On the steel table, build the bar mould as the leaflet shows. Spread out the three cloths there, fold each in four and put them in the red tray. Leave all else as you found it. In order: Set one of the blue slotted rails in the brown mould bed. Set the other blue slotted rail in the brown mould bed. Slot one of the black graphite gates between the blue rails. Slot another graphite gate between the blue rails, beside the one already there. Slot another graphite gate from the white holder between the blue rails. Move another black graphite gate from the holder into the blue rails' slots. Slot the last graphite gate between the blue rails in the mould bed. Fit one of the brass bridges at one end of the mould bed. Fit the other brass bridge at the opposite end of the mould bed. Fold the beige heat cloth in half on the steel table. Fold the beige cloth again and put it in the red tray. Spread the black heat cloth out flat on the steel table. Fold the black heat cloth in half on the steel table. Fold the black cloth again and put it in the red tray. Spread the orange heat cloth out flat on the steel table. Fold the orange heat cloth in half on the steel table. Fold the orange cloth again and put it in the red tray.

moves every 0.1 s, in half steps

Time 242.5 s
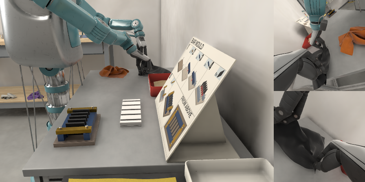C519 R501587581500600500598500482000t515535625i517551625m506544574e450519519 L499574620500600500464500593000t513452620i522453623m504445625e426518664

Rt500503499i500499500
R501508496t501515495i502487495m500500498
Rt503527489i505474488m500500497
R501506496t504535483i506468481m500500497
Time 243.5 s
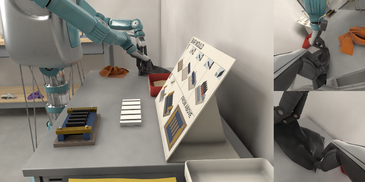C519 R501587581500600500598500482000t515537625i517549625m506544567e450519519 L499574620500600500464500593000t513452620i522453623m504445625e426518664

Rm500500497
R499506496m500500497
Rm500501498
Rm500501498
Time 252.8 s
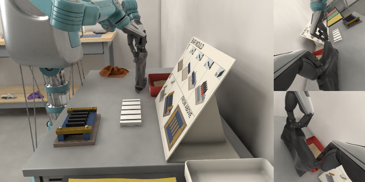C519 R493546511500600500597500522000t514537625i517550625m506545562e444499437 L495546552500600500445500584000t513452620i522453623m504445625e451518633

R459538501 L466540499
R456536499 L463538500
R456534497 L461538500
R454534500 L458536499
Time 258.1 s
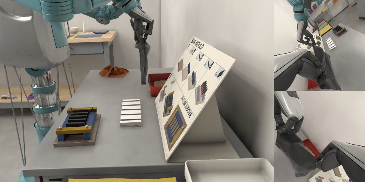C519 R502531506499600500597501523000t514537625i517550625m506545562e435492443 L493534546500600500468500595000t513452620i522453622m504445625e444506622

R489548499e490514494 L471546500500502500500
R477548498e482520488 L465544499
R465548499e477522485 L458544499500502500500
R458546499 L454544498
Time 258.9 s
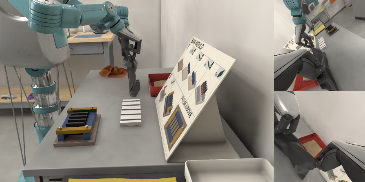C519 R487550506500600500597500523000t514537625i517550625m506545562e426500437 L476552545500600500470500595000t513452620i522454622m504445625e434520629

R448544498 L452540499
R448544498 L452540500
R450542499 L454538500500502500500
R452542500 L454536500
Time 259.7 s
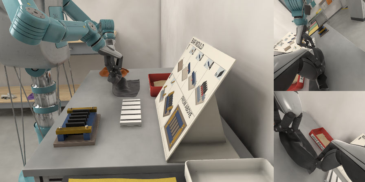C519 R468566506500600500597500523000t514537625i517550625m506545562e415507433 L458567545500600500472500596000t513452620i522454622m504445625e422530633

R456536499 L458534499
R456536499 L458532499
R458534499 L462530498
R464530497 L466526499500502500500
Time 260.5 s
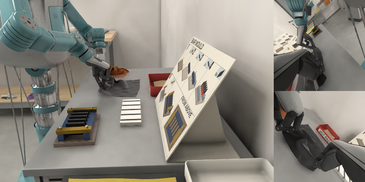C519 R453578505500600500597500523000t514537625i517550625m506545562e408511432 L444578545500600500474500597000t513452620i522454622m504445626e414535635

hold
hold
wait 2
R498502501 L498502499
R496504501501500502500 L494504500500502500500
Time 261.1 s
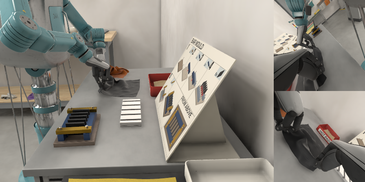C519 R453578505500600500597500523000t514537625i517550625m506545562e407511432 L444578545500600500474500597000t513452620i522454622m504445626e414535635

R494506502499500504500 L487506499500504500500
R492506502500500506500 L483508498501506502500
R490508501498500507500 L477510498501506502500
R488512501498500507500 L474512497500508500500
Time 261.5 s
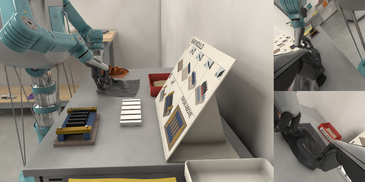C519 R451580506495600499597505523000t514537625i517550625m506545562e408512432 L440580545500600500478500598000t513452620i522454622m504445626e413535636

R490514501498500507500 L474514497500508500500
R492516500500500506500 L474516497500506500500
R494514500500500506500 L479516498500506500500
R494512502 L481512499t506481490
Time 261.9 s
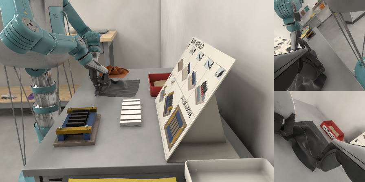C519 R449583506491600498597509523000t514537625i517550625m506545562e408513433 L435583544500600500483500598000t513452620i522454622m504445626e411536636

R496508501499500502500 L487510499500504500500
R498506501 L491506498
R500504500
hold
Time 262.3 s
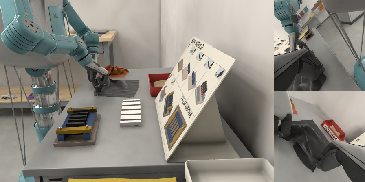C519 R449584506490599498597510523000t514537625i517550625m506545562e408513433 L434584544500600500484500599000t513452620i522454622m504445626e410537636

L500500500
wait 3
Rt505534484i507468481 L501500502t506481491i498512494
R498498499t503523490i504479489m500500503 Lt504491496i499505497m500505496
Rt501502498i500503499m500499506 L499500504t503511503i500489502m500493499
R496500499t501487500i498519501m500499510 L499500504t503526504i501481502m500488499
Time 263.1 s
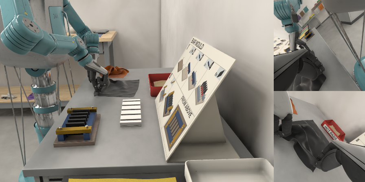C519 R449584506490599498597510523000t514538624i517551625m506544565e408513433 L433584544500600500484500599000t513451620i522450623m504443625e410537636

R496500499t501483500i498523500m500499508 L499500504t503529505i500483502m501485500
R496500499m500499504 L499498504i499484501
R496498499t500493500i500508500m500500502 L499498504t500507501
R496496499500498500500i500501500m500500502 L500496506m500499500
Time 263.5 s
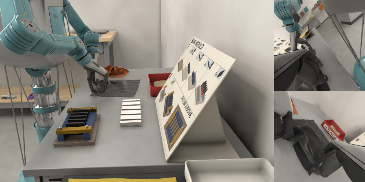C519 R448584506490599498597510523020t515522624i515572625m507543573e407513433 L433584545500600500484500599033t516478625i521432625m504429625e410536637

R495486497501492498500i500498500 L500486508500498500500
R492474494502484493500t500501500 L503474510500494500500
R490466492504478491500i500499500 L503464510500492500500
R490462492503476489500 L505460509500492500500
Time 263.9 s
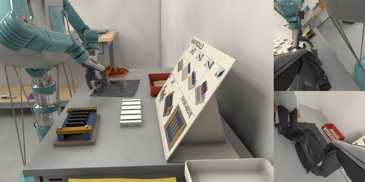C519 R446579504494600499594506533020t515522624i515571625m507543574e405509429 L434579547500600500481500598035t515478625i521428625m504429625e410536639

R492466494504478491500 L505466509500494500500
R495474495502482493500 L502474508500496500500
R497486497 L501486504
hold
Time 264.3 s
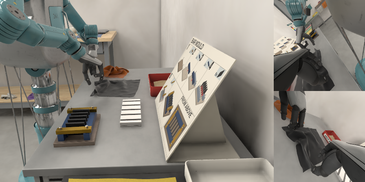C519 R445573504500600500590500544020t515523624i515572626m507543574e403503425 L434573548500600500477500597035t515478625i521428625m504429625e410535641

R500500500 L500500500
hold
hold
R501500502500496500500e506494498 L500500500498500501500
R499502502500490500500e506490498 L500502500496502499500
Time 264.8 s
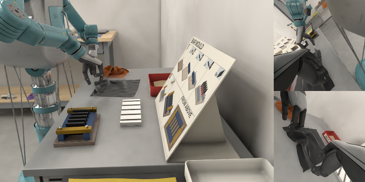C519 R445573504500600500589500546020t515523624i515572626m507543574e403503425 L434573548500600499478501597035t515478625i521428625m504429625e410535641

R499504502500482500500 L502506501493504498500
R497506505500476500500 L503508503491504498500
R496508507502472499500 L503508503487506499500
R496508507502468499500 L505508503485506498500
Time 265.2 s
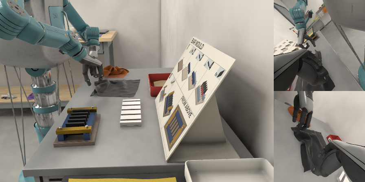C519 R444574505500600500581500559020t515523624i515572626m507543574e403501425 L435575549501600493481507598035t515478625i521428625m504429625e409534644

R495508505500466500500 L505510503485506498500
R496508507500466500500 L505510503485508498500
R496508507500466500500 L505512503487508497500
R496508507500466500500 L505510503487506497500
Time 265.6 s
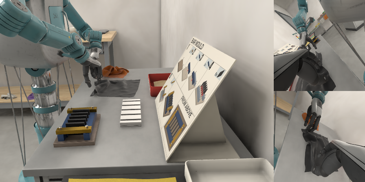C519 R444576506500600500561500579020t515523624i515572626m507543574e406499425 L436577549502598481487519597035t515478625i521428625m504429625e407532648

R496508507500466500500 L503510503485508498500
R494508508500466500500 L505510503485508500500
R494506508500466500500 L505510503485506500500
R496508507500466500500 L505510503487506497500
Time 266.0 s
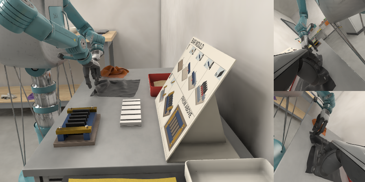C519 R442578508500600500540500592020t515523624i515572626m507543574e410497426 L437579549502596471492529595035t515478625i521428625m504429625e407530650

R496510507500466500500 L503512503489506497500
R498512507500466500500 L502512501491504498500
R498516507500466500500e547482520 L502512499
R498518507500466500500e548482522 L502512499
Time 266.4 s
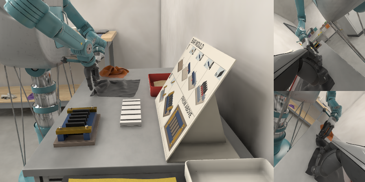C519 R442581510501600500516499599020t515523624i515572626m507543574e418494429 L437582549502594466494534594035t515478625i521428625m504429625e408530651

R499520504500472500500 L500512500
R499522504500478500500 L500512500
R499522502500486500500 L500512500
R501520502500492500500 L500510500
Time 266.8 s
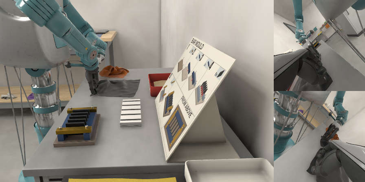C519 R442585510501600501502499600020t515523624i515572626m507543574e424493433 L438584549502594466494534594035t515478625i521428625m504429625e408530651

R500516500 L498508501
R498510501
R498506501 L500502500
Lt500500499
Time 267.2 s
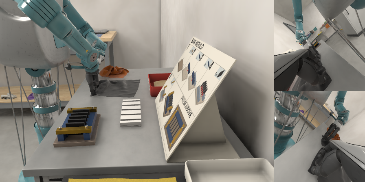C519 R442587510501600501501499600020t515522624i515571626m507543574e425494434 L437585549502594466494534594034t515478625i521428625m504429625e407530651

hold
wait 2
R496502499 L498500501
R491502498 L497500505
R485502500501502502500 L496502509
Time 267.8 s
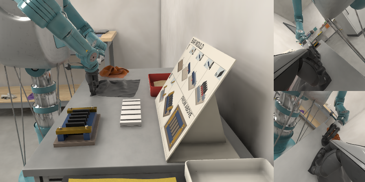C519 R441587510501600500501500600020t515523624i515571626m507543574e425494434 L437585549502594466494534594034t515478624i521428625m504429625e407530651

R481502499499504502500i499500500 L497502511
R479502499498506501500 L495500514t500500501
R477502500500506500500 L495500514
R477502498501506502500 L495500514
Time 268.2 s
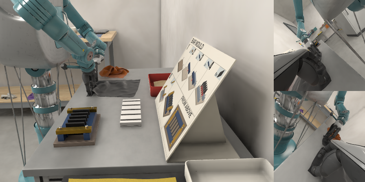C519 R437587510500600500505500600019t515523624i515572625m507543574e422495432 L436585552502594466494534594033t515477624i521428625m504429625e406529653

R477502498501506502500 L495502514
R477502500500506500500t501499501 L495502514t500502500
R477502498500506500500i501499500 L495502514
R479504498t501499500 L495502514
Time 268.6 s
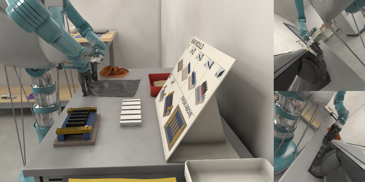C519 R432587510500600500509500600020t515522625i515572626m507543574e417497430 L435585555502594466494534594033t515476624i521428625m504429625e405528655

R481504499500504500500 L495502514t500503500e501488512
R483504498500504500500 L496502509e503490510
R487504499 L498502507498502501500e502496506
R493502498t502499500 Lt500504501
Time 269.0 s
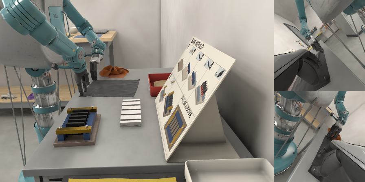C519 R429587510500600500511500599020t515522624i515571625m507543575e414499429 L435585557502594466495535594033t515476624i521428625m504429625e405527657

hold
Lt500505501
hold
Lt500506501
Ri499500499
Rt500500501
L500500500t500506500
R500498500 L501498502502500499500t500506500
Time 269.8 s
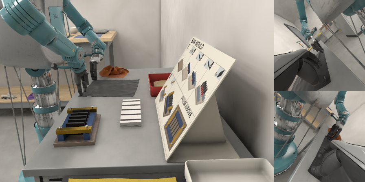C519 R429587510500600500511500599020t516522625i515571625m507543575e414499428 L434585557502594465495535594034t515477625i521428625m504429625e405526658

R502492499t500505499i501496500m500500498 L502490499504500501500t500506500
R506482500t499500500i500500501m499500500 L506482498506500500500
R514472498 L509472495508500500500t500499500
R522464496m500500501 L516464491515500500500t500496500
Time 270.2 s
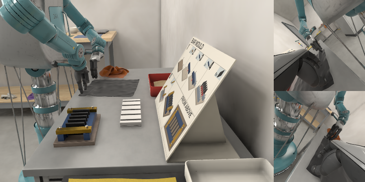C519 R430584510500600500511500599018t515524625i515571625m506543574e414497428 L435582557502595469495531595039t515483624i521428625m504429625e406526658

R530462496t500499500 L522462490519500501500
R534464497 L524464489521502501500t500497500
R530470496 L521470492519502501500
R522478496e511480501 L515478494513502501500
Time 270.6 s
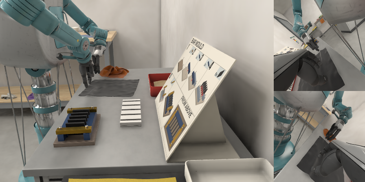C519 R437576509500600500511500599019t515523625i515572626m506543574e416491427 L440574556501599483496517598035t515478624i521428625m504429625e414525653

R512488497 L510488497508500500500
R506496500 L504494499
hold
R500500500
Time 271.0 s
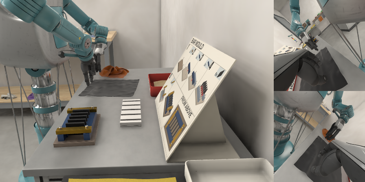C519 R438575509500600500511500599019t515523625i515572626m506543574e417490427 L441572556501599487496513599035t515478624i521428625m504429625e416524652

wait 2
R500500500 Lt500503501i500495502m500504498
Lt499514502i498484503m500517487
Lt500525500i496475500m501526469
Lt500529498i495476498m502523460
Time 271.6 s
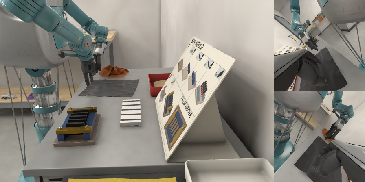C519 R438575509500600500511500599019t515523625i515572626m506543574e417490427 L441573556501599487496513599046t515491626i519413628m505446611e416524652

Lt500522497i496482496m501510468
Lm501502480
Lt500504499
Lm500500495
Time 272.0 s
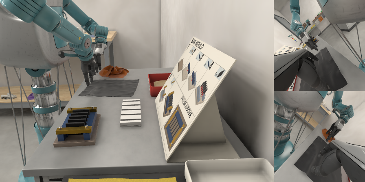C519 R438575509500600500511500599019t515523625i515572626m506543574e417490427 L441573556501599487496513599071t515512623i515395624m506456576e415524652

Lm500500498
hold
hold
R506500498t500498500i500502500 L506500498t500495501i500510501
R512500499 L514502496501502502500t500490501i500515501
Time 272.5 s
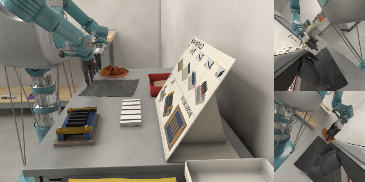C519 R439574509500600500511500599021t515522625i515573626m506543574e417489427 L442573555501599487496513599065t515509624i515401625m506456574e416524652

R523502500 L524502498502502501500t500488501i500515501
R533502499 L534502497504502499500t500487500i500512500
R541502497 L542504495504504499500t500488500i500513500
R543502497 L546504494504504501500t500488500i500512500
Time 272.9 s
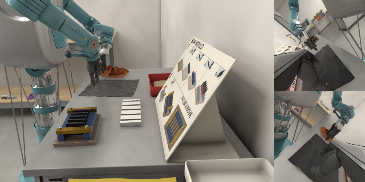C519 R446575508500600500511500599022t515521625i515573626m506543574e420489429 L449573555500599489498511599041t515494624i515419625m506456574e420523649

R545502498 L546504494504504501500t500488500i500510500
R545502498 L548504495t500489500i500505500
R545502496 L548506495504502499500t500499500i500503500
R545504496 L548504493504504499500t501490499i501513498m500500498
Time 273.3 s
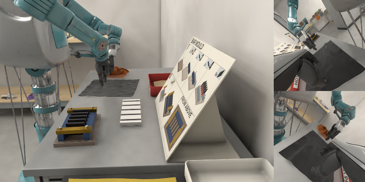C519 R455575508499600500511500599022t515521625i515573626m506543574e424489431 L459574554500600492500508600028t515484624i515426625m506457574e426522643

R546504496 L546504494504504501500t500498500i500501500m500500499
R545502498 L546506494504504501500t500496500m500500501
R545502498 L548506493506502498500m500500501
R545502496e519502518 L548504495506502498500
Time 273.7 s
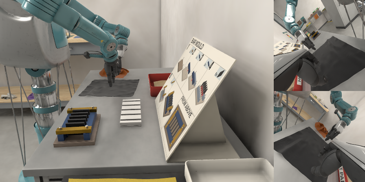C519 R465576507499600500511500599022t515521625i515573626m506543574e427491435 L469576552500600496503504600023t515480624i515427625m506457574e431520636

R545502496 L548504495504504499500
R545504498 L546506496504504499500
R545506496 L546506494504504499500
R543508497 L546508494504502501500
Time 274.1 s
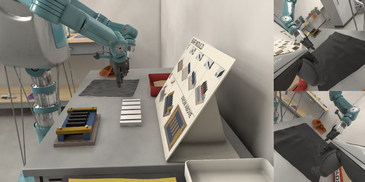C519 R475577506499600500511500599022t515521625i515573626m506543574e431493439 L479577551499600498506502600023t515480624i515427625m506457574e436518628

R541514497 L544512494
R538520496 L540518495502502499500
R532524497 L536524496
R528524497 L532526495
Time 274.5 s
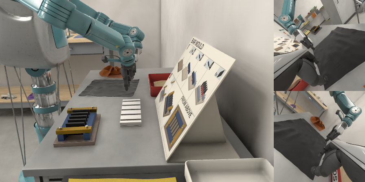C519 R482581506499600500511500599022t515521625i515573626m506543574e434497444 L487581550499600500507500600023t515480624i515427625m506457574e439516618

R518524497 L524526498
R512520499 L514522498
R504518499 L506520500
R502514499 L502516499
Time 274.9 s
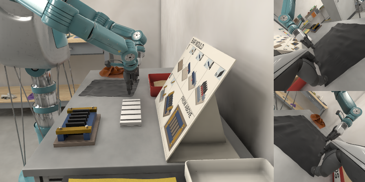C519 R484585505499600500511500599022t515521625i515573626m506543574e435501447 L490586550499600500507500600023t515480624i515427625m506457574e440516612

R502512499 L500512500
R502508499 L500508500
hold
hold
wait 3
